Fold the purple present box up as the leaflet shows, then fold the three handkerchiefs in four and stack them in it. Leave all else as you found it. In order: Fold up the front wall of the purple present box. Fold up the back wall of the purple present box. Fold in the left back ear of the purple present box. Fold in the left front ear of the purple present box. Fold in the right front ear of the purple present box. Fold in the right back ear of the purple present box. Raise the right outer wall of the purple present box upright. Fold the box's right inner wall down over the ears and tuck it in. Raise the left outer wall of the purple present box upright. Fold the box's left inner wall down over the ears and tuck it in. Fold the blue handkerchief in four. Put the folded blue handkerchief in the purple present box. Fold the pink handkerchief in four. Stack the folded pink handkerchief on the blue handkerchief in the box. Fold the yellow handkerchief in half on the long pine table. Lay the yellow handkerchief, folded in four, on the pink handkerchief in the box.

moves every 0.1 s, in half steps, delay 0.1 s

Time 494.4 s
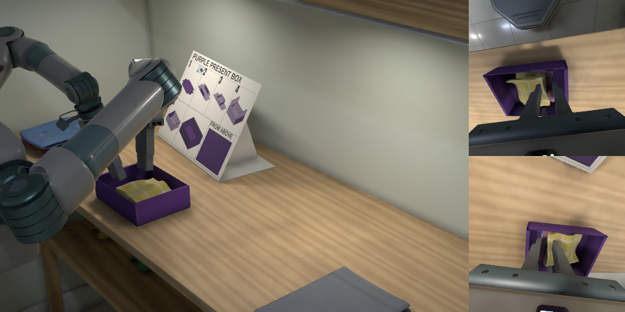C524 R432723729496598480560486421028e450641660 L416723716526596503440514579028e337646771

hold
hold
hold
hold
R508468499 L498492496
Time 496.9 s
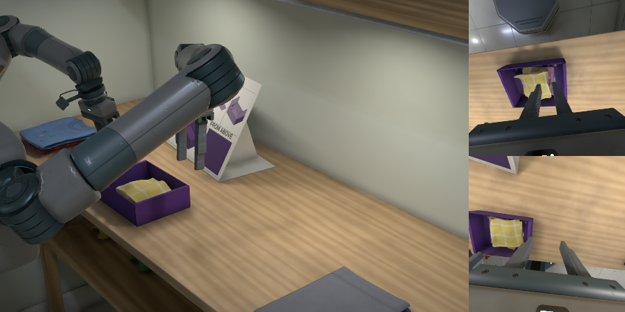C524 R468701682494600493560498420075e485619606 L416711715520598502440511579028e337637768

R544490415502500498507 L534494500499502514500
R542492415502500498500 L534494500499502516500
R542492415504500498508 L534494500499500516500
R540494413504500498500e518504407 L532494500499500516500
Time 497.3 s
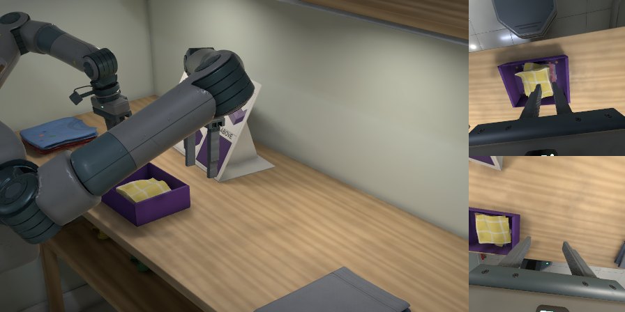C524 R475700669495600494560499420090e490618592 L421710716512599501440507580028e345635767

R539494417504500498500e514506411 L530492500499500514500
R526496438e508504437 L526494500501500512500
R514498465 L524494500501502510500
L520496501501500510500
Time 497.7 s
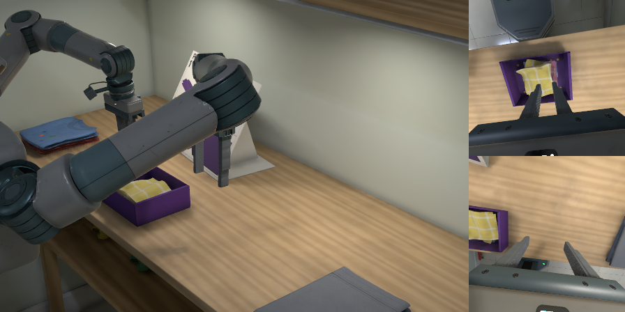C524 R481699657496600497560500420090e492618577 L426710716504600501439502579028e353634764

L516496501499500508500
hold
hold
hold
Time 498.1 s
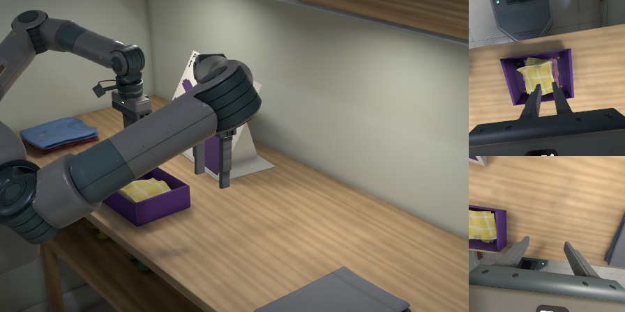C524 R481699657496600496560500420090e492618575 L429709716500600500440500580028e358633762

hold
hold
hold
R500498498
L498498500
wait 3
L498498496500494500500
L499498490500488500500
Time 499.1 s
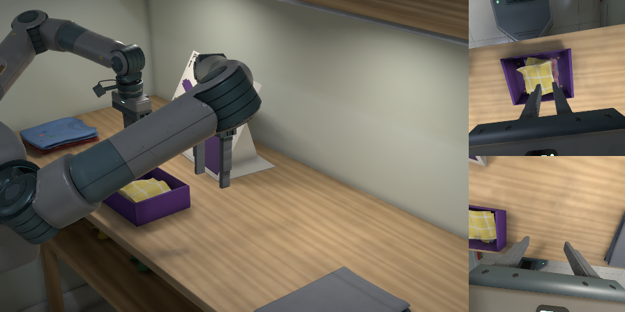C524 R481699657496600496560499420090e492618575 L429709716500600500439500580028e358633762

L499500486500482500500
L501500484500480500503
L501500484502478500500
L501500482502476500500
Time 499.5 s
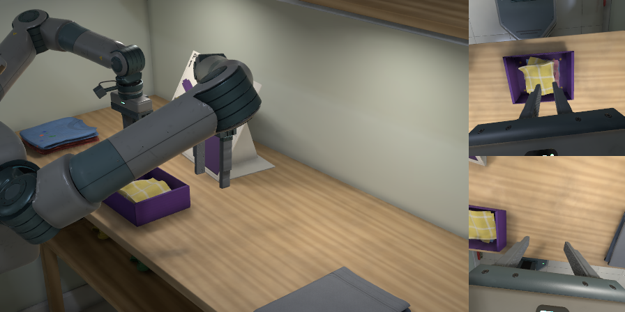C524 R481699657496600496560499420090e492618575 L429709715500600500433500575031e359633762

L499500482500474500500e511488491
L499500480500472500500
L499500480500470500500
L501500480500468500500
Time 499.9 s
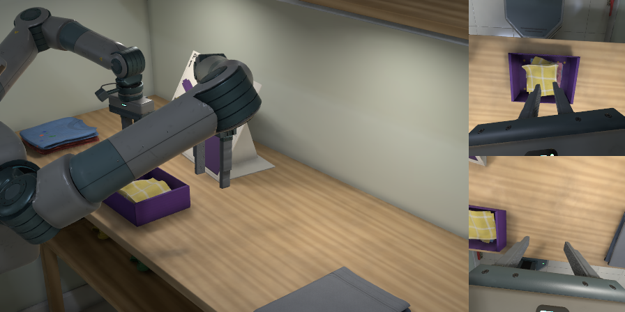C524 R481699657496600496560499420090e492618575 L429710712500600500424500565031e361631761

L501502478500464498500
L502504476500462498503
L500504476500458498500
L500506476500456500500
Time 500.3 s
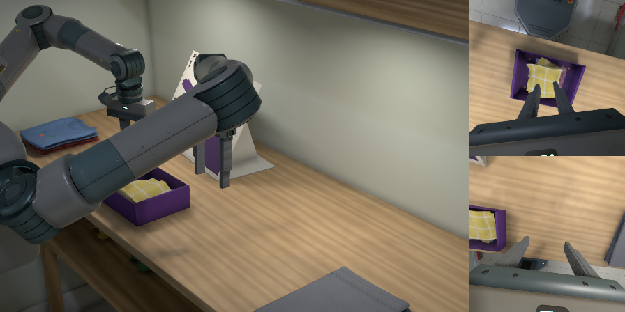C524 R481699657496600496560499420090e492618575 L429710709500600500413500549034e363629759

L500506476500454500500e519486485
L500508474500452500500e521484483
L500508474500452500500
L500508476500450500500
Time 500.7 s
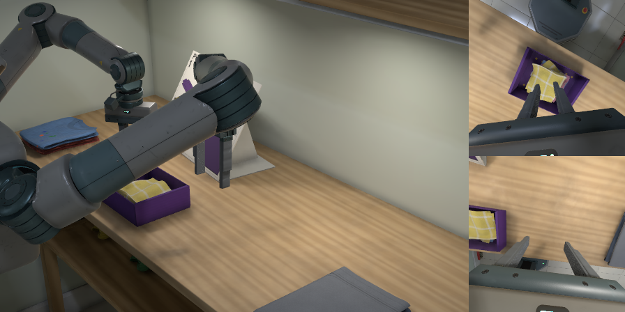C524 R481699657496600496560499420090e492618575 L430711705500600501404500526034e365627757

L500510476500448500500
L501512478502448500500
L501514478502448500500
L501516478500448498500e521490485
